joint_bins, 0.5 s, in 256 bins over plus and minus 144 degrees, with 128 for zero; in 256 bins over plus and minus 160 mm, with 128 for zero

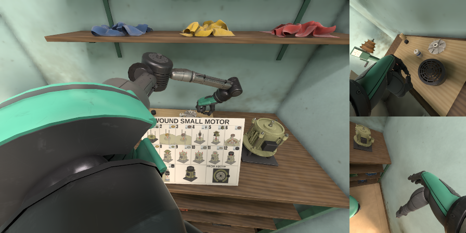R joints 113 106 -60 127 -72 99 -162, 259 -376 481, 0 0 -100, 99 14 0, 96, tips 15 -12 123, 21 106 124, 4 106 125, -13 107 122, -28 104 102. L joints 95 52 -112 77 74 -104 136, 471 440 164, -8 0 -100, 41 -91 -3, 0, tips 18 -35 106, 19 -56 108, 7 -45 63, -10 -43 56, -22 -42 51. Torso joints 419. Base. Head 57 39. Camera 49 72 590, 42 65 -63, 84 -55 0

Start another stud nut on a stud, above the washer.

128 128 128 128 128 128 128 255 128 128 128 128 128 128 128 128 128 128 128 128 128 128 128 131 115 130 122 129 124 124 0 128 128 128 128 128 128 128 128 128 128 128 128 128 128 128 127 128 128 128 128 128
